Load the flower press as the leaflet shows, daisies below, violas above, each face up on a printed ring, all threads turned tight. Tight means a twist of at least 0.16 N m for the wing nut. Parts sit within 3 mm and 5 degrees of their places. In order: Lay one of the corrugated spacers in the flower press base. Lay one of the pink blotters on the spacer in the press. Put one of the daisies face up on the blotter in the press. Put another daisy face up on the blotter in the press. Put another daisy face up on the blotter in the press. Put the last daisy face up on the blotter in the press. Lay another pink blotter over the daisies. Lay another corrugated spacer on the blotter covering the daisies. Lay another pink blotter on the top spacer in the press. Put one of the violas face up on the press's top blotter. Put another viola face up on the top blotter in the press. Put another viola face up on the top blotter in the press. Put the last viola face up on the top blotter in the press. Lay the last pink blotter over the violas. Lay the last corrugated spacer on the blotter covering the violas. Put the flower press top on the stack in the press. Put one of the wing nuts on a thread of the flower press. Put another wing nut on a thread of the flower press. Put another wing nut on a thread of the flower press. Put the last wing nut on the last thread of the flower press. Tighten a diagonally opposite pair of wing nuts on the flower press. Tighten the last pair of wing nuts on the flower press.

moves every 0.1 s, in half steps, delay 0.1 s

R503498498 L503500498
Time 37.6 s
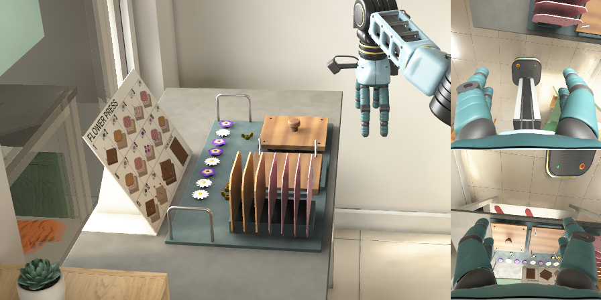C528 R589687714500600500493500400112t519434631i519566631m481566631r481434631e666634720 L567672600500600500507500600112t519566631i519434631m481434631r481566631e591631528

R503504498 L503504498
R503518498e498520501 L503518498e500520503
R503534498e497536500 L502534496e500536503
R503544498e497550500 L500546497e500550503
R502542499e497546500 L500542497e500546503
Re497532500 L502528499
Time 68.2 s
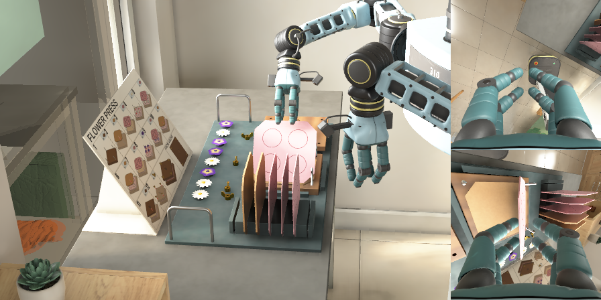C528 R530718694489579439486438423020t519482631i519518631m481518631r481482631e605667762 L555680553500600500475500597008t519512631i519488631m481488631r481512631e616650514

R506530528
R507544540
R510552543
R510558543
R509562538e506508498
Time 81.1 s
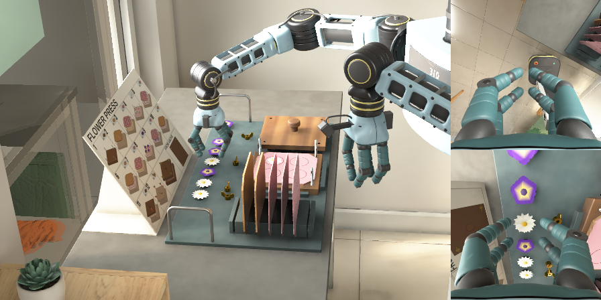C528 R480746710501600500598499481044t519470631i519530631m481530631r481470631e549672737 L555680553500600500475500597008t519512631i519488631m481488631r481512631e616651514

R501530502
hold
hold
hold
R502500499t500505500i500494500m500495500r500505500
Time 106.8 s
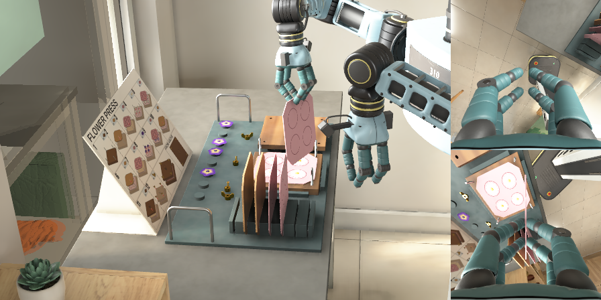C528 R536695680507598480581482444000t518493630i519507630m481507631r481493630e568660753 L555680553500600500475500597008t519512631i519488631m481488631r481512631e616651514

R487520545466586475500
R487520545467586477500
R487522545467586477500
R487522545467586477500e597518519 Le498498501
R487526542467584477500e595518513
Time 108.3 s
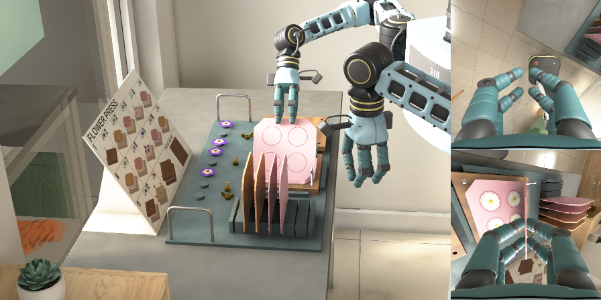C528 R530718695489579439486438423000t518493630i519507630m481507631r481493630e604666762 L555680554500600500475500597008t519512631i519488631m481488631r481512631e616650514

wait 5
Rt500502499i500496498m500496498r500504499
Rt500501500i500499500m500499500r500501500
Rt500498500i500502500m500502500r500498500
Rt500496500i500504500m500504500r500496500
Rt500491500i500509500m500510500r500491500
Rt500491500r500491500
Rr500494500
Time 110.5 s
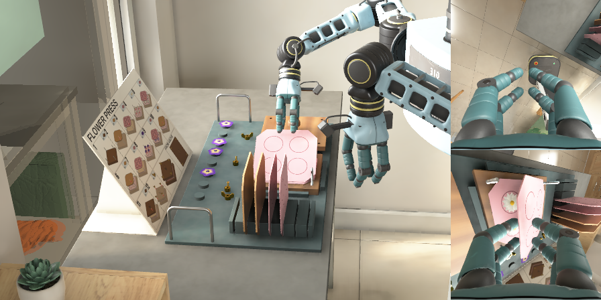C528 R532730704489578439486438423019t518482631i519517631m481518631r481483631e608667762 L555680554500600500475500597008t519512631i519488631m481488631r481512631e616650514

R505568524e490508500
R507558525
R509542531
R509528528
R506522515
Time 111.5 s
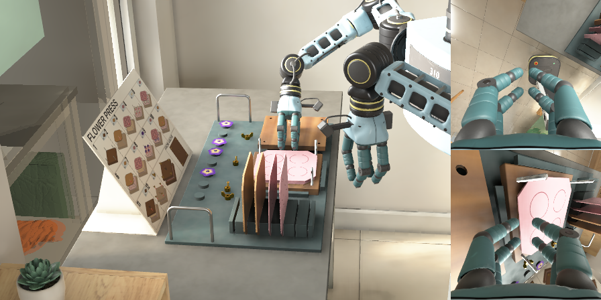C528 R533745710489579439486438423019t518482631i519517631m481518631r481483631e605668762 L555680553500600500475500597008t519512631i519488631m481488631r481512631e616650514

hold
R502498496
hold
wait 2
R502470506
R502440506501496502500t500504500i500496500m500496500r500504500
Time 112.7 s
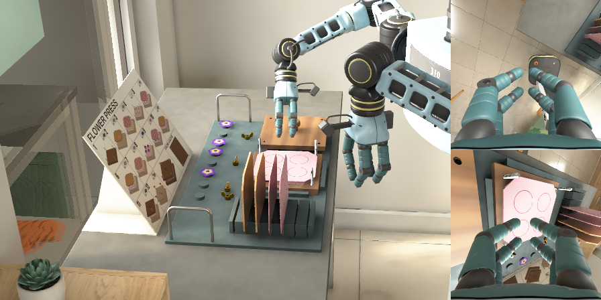C528 R531731705495583445504445417013t518485630i519513631m481514631r481486631e602666762 L555680554500600500475500597008t519512631i519488631m481488631r481512631e616650514

R461438412533416523500t500510496i500486493m500485493r500515493
R462440411533416523500t500514494i500481490m500480490r500519490
R462440411533416523500t500496502i500508503m500507503r500493503
R461440409533418523500i500510504e360478435 Le500500500
R461442409533418523500i500510504m500508503r500492503
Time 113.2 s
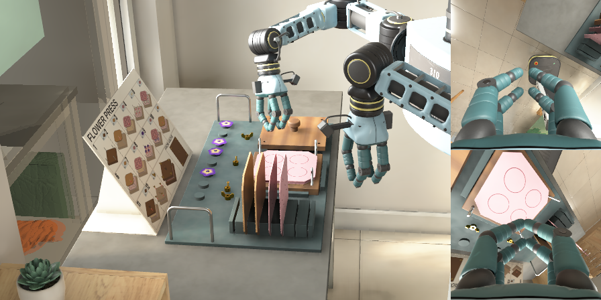C528 R523719689508594466557468425000t518492628i519504627m481506628r481494628e576665758 L555680554500600500475500597008t519512631i519488631m481488631r481512631e616650514

R460442405534418525500t500498501i500505502r500496501
R460444397534418525500
R455452378530424523500
R451462356525434519500
R451482339517456512500e402468338
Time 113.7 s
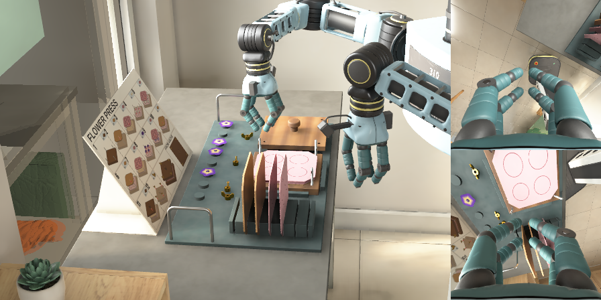C528 R514708670505600492593492463010t518487631i519513631m481514631r481487631e551659740 L555680553500600500475500597008t519512631i519488631m481488631r481512631e616650514

R453500332509476508500
R461510346
R468514371
R481510416
R490506457
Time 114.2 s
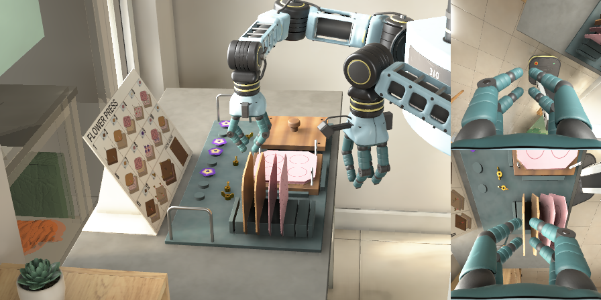C528 R504707641501600501598499482010t518487631i519513631m481514631r481487631e536655710 L555680553500600500475500597008t519512631i519488631m481488631r481512631e616650514

hold
hold
hold
hold
R501500502
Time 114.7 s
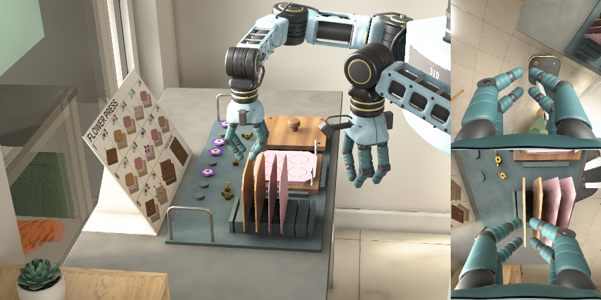C528 R503708635500600500598500482010t518487631i519513631m481514631r481487631e534655705 L555680553500600500475500597008t519512631i519488631m481488631r481512631e616650514

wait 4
R501498504
hold
hold
hold
R502500503
hold
hold
R501514502
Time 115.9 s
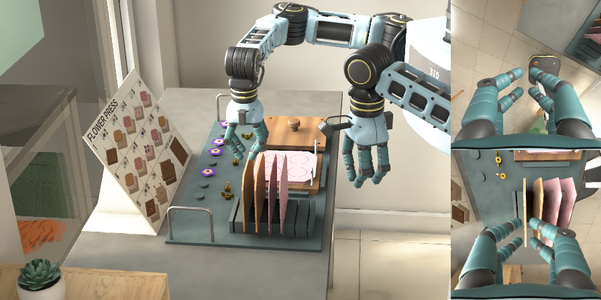C528 R503708635500600500598500481010t518487631i519513631m481514631r481487631e535655705 L555680553500600500475500597008t519512631i519488631m481488631r481512631e616650514

R501530502
R500542503
R500544503
R500534503
R501524502
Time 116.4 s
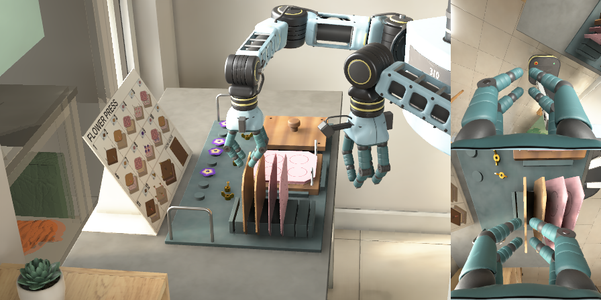C528 R502713635500600500598500481010t518487631i519513631m481514631r481487631e534658705 L555680553500600500475500597008t519512631i519488631m481488631r481512631e616650514

hold
hold
hold
Rt500505500i500495500m500495500r500504500
hold
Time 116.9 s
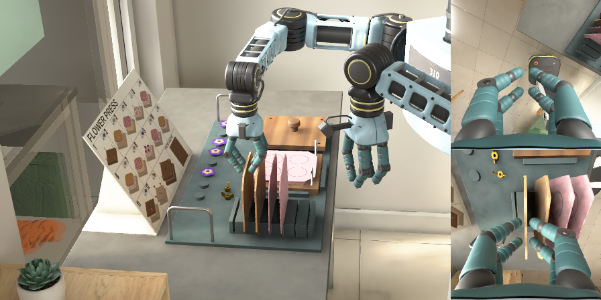C528 R502716635500600500598500481010t518487631i519513631m481514631r481487631e534659705 L555680553500600500475500597008t519512631i519488631m481488631r481512631e616650514

Rt500505500i500495500m500495500r500504500
Rt500505500i500495500m500495500r500504500
Rt501500500i500499500m500495500r500504500
Rt500499500m500500499r500505500
Rt500504498i500494497m500495497r500504498
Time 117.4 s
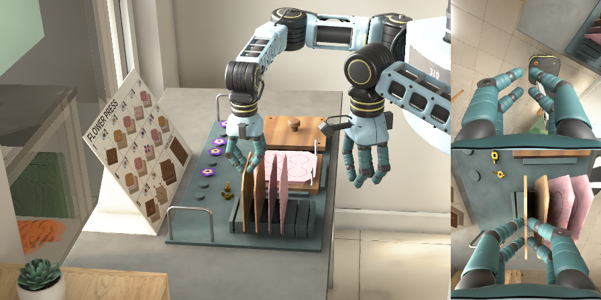C528 R502716635500600500598500481002t519491632i519509632m481509632r481491631e534659705 L555680553500600500475500597008t519512631i519488631m481488631r481512631e616650514

Rt500508497i500489495m500491495r500508496
Rt500508497i500489495m500489495r500509495
hold
Ri500489495
hold
hold
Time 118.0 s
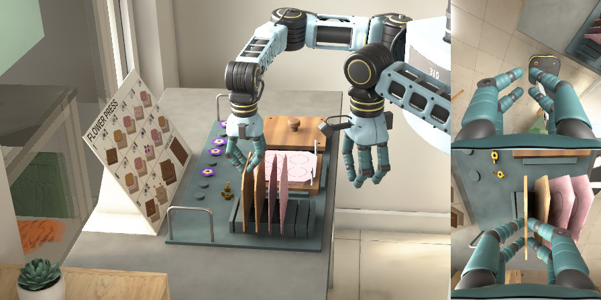C528 R502716635500600500598500481000t519493631i519508631m481508631r481492631e534659705 L555680553500600500475500597008t519512631i519488631m481488631r481512631e616650514

R502466506
R504430512
R507384525
R511364547
R519382591
R526420633
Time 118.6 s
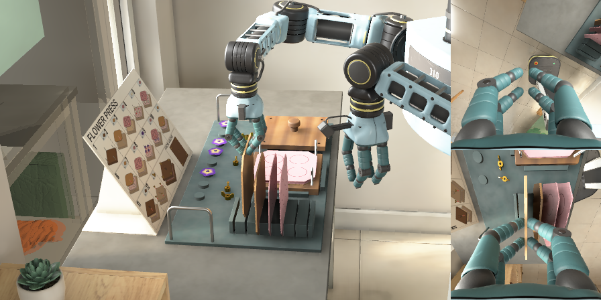C528 R503703638500600500598500481000t519493631i519508631m481508631r481492631e535654708 L555680553500600500475500597008t519512631i519488631m481488631r481512631e616650514

R531460667
R535484682500502497500
R540498675495518494500e585522641
R545508659486538488500e596526630
R548514622478558481500
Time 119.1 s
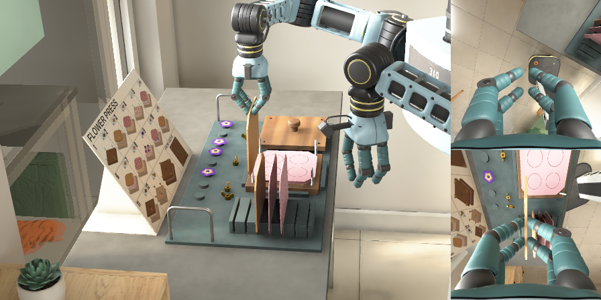C528 R508693667500600498598500480000t519493631i519508631m481508631r481492631e546653733 L555680553500600500475500597008t519512631i519488631m481488631r481512631e616650514

R545518586473572478500
R544520557469580476500
R540522543468584474500
R541520537465586474500
R542520536465586474500
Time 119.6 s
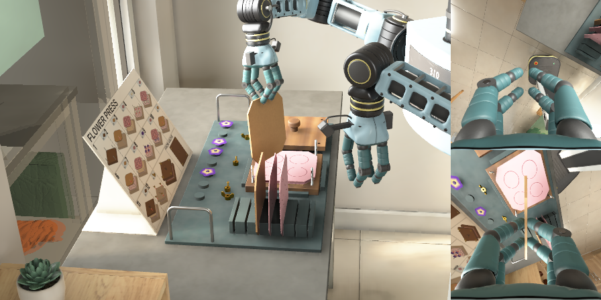C528 R517696684507597479578481440000t519493631i519508631m481508631r481492631e564659751 L555680553500600500475500597008t519512631i519488631m481488631r481512631e616650514

R541520534465586474500
R543520533466586475500
R543520533466586475500
R541524531466584475500
R540538530467578477500e623530517
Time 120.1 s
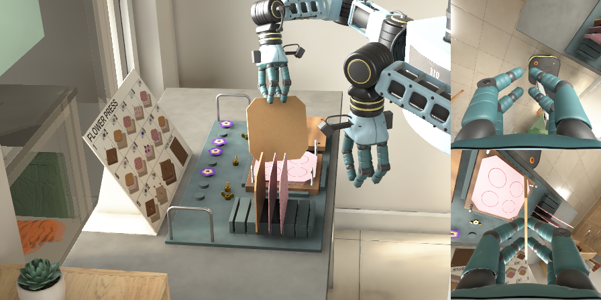C528 R524700690502588453529455416000t519493631i519508631m481508631r481492631e584665760 L555680554500600500475500597008t519512631i519488631m481488631r481512631e616650514

R535556526470570480500e614524509
R526572518479548486500e582518503
R516580511488528491500m500490496r500507497
R508564504
R504544502
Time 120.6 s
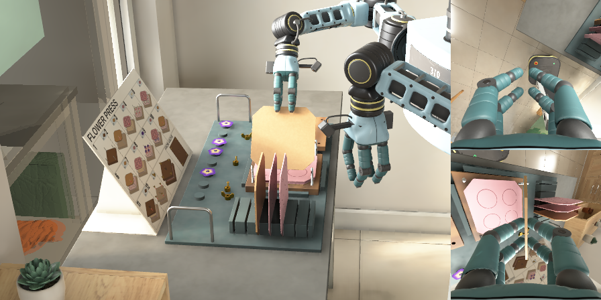C528 R530710695489579440487439422000t519493631i519508631m481508631r481492631e604669762 L555680554500600500475500597008t519512631i519488631m481488631r481512631e616650514

hold
hold
hold
hold
hold
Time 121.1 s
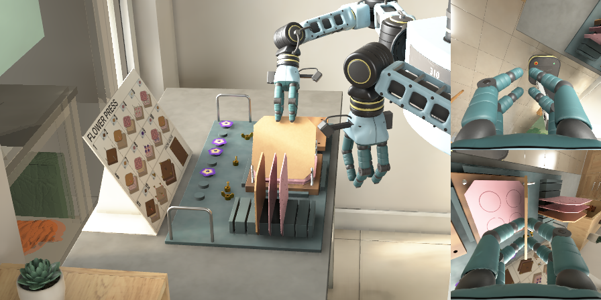C528 R530716695489579440485439423000t519493631i519508631m481508631r481492631e605669762 L555680554500600500475500597008t519512631i519488631m481488631r481512631e616650514

hold
hold
R502498496
hold
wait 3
Rt500505498i500491497m500493498r500506498
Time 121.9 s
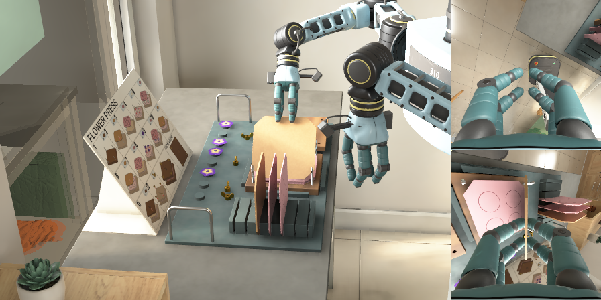C528 R530716694489579440485439422000t519493631i519508631m481508631r481492631e604669762 L555680553500600500475500597008t519512631i519488631m481488631r481512631e616650514

Rt500502499i500497499m500498499r500502499
Rt500499500i500501500m500501500r500499500
Rt500497500i500503500m500503500r500497500
Rt500495500i500505500m500505500r500495500
Rt500490500i500509500m500509500r500491500
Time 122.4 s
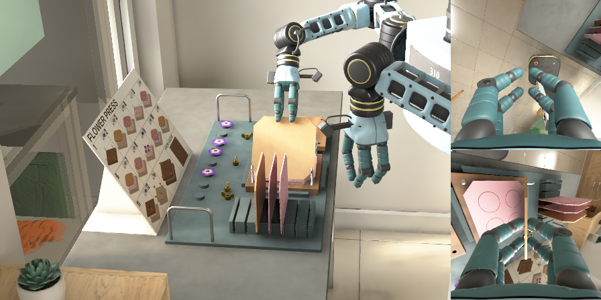C528 R530716694489579440485439422004t519490631i519510631m481510631r481490631e604669762 L555680553500600500475500597008t519512631i519488631m481488631r481512631e616650514

Rt500492500i500507500m500507500r500493500
Rt500496500
hold
hold
R504502502
R505514514
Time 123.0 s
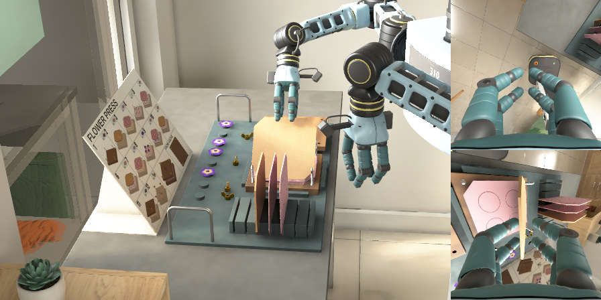C528 R530716694489579440485439422019t519483631i519518631m481517631r481482631e604669762 L555680553500600500475500597008t519512631i519488631m481488631r481512631e616650514

R507530530
R509544541
R511554544
R510560543
R509562538e512506499
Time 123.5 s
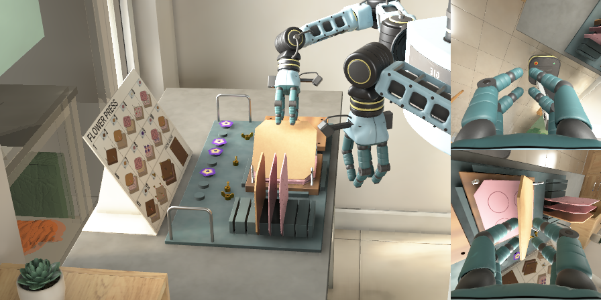C528 R531722699489579439485438423019t519483631i519518632m481517631r481482631e607669762 L555680553500600500475500597008t519512631i519488631m481488631r481512631e616650514

R509566536
R509566531
R508568527
R505568524
R508554527
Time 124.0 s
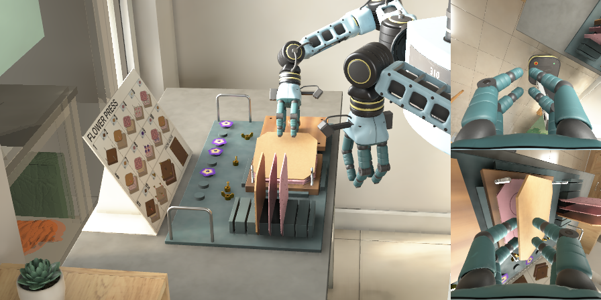C528 R532735706489579439485438423019t519483631i519518631m481517631r481482631e608669762 L555680554500600500475500597008t519512631i519488631m481488631r481512631e616650514

R507538530
R507524522
R503516508
R502510496
R500506490e496504501
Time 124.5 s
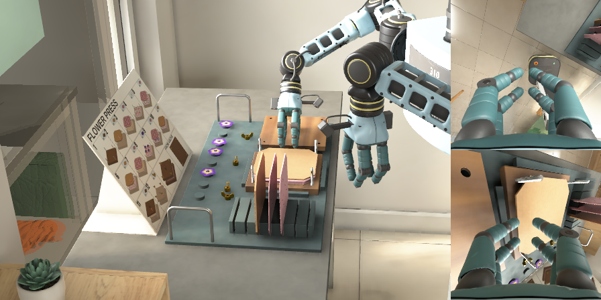C528 R533743711489579439486438423019t519483631i519518631m481517631r481482631e607669762 L555680554500600500475500597008t519512631i519488631m481488631r481512631e616650514

R499502488e497508500
R499500488e497508500
R500498490e498500501
hold
hold
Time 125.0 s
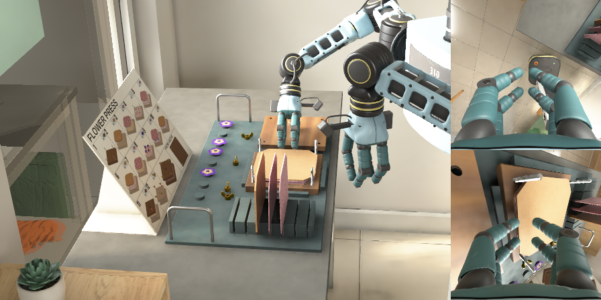C528 R533744709489579440485439422019t519483631i519518632m481517631r481482631e606670762 L555680554500600500475500597008t519512631i519488631m481488631r481512631e616650514

hold
hold
R502470506
R502440506502494503500t500504500i500496500m500496500r500504500
R500414487510474507500t500506498i500490496m500491497r500509497
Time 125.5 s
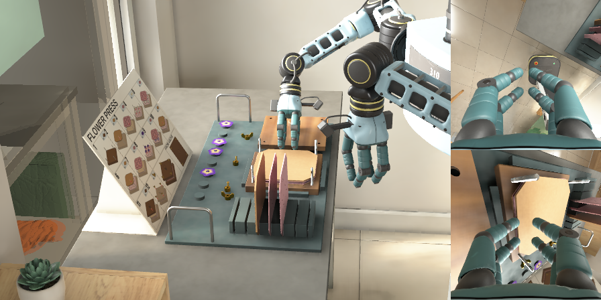C528 R533742709489579440485439422019t519483631i519518631m481517631r481482631e606670762 L555680554500600500475500597008t519512631i519488631m481488631r481512631e616651514

R500406460518452514500t500503500i500496500m500497500r500504500
R496414432526432518500t500505498i500492497m500492497r500507497
R493426415531422521500t500498501i500502501m500502501r500498501
R493436408533418523500t500499501m500502501r500498501
R491440406533418523500
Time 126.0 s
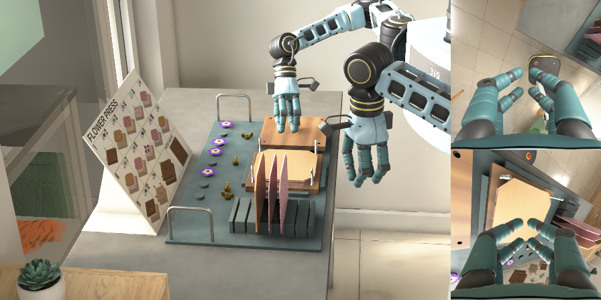C528 R532726700501587450520451415007t519488630i519511630m481511630r481489630e601668762 L555680553500600500475500597008t519512631i519488631m481488631r481512631e616650514

R494442406533416523500
R494442406533416523500
R495442404533416523500e360474445
R495444404533418523500e361466432
R494444399533418523500e363452416
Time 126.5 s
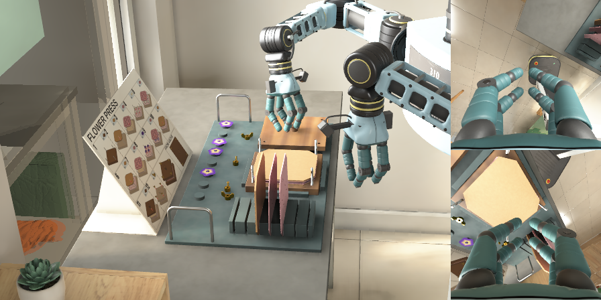C528 R530715682509596474571476433011t519486631i519513631m481513631r481486631e576665757 L555680554500600500475500597008t519512631i519488631m481488631r481512631e616650514

R493446392533418523500e367448400
R490454372530424523500e366444370
R486464350526434518500
R483484332517456512500
R482500328509474508500
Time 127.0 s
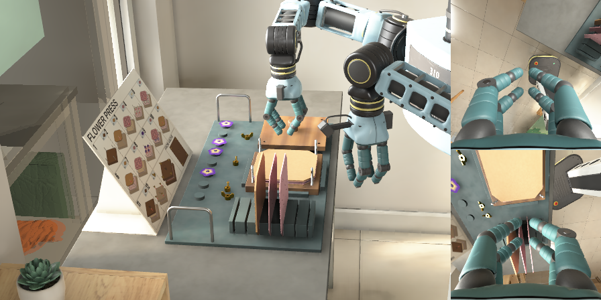C528 R527706659502600498597497475011t519486631i519513631m481513631r481486631e549655737 L555680553500600500475500597008t519512631i519488631m481488631r481512631e616650514

R483510342
R488514368
R492510413
R498506454496502501500
hold
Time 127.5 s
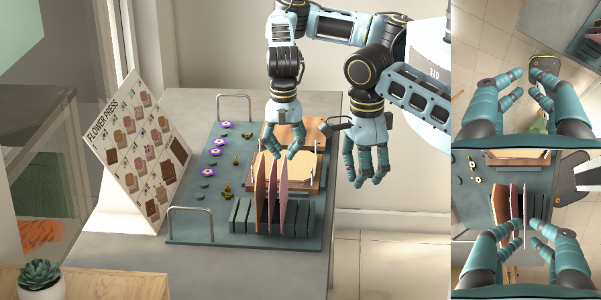C528 R524707632500600502598500483011t519486631i519513631m481513631r481486631e536652708 L555680553500600500475500597008t519512631i519488631m481488631r481512631e616650514

hold
hold
hold
hold
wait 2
R501500504
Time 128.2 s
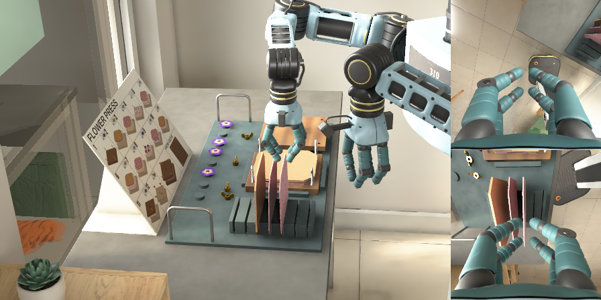C528 R524708631500600500598500482011t519486631i519513631m481513631r481486631e535653707 L555680553500600500475500597008t519512631i519488631m481488631r481512631e616650514

R499500506
hold
hold
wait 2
R500514503
R498528504
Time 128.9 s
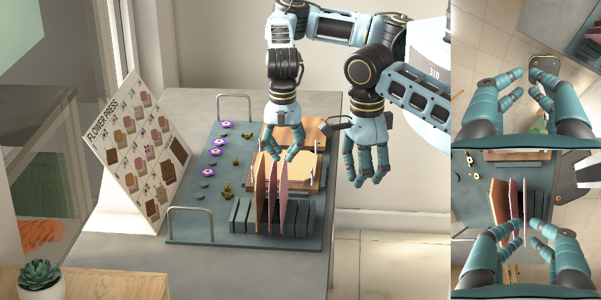C528 R524708631500600500598500482011t519486631i519513631m481513631r481486631e535653707 L555680553500600500475500597008t519512631i519488631m481488631r481512631e616650514

R497540502
R497542502
R498536504
R500524503
hold
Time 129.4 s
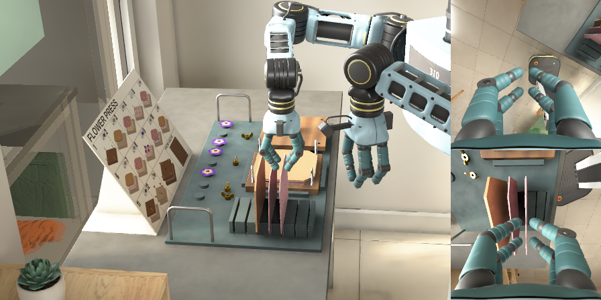C528 R523714631500600500598500482011t519486631i519513631m481513631r481486631e535656707 L555680553500600500475500597008t519512631i519488631m481488631r481512631e616650514

R502506503
hold
Rt500505500i500496500m500495500r500504500
R501500502
Rt500506500i500496500m500495500r500504500
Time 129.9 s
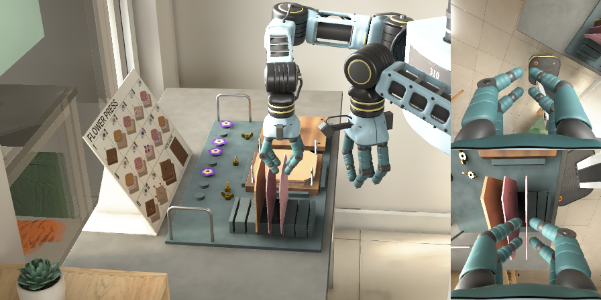C528 R523716632500600500598500482009t519487631i519513631m481513631r481487631e535656707 L555680553500600500475500597008t519512631i519488631m481488631r481512631e616650514

Rt500506500i500496500m500495500r500504500
Ri500496500m500495500r500504500
Rt500501500i500496501m500500499r500504501
Rt500502499i500499500m500498499r500502500
Rt500506497i500495497m500493497r500504498
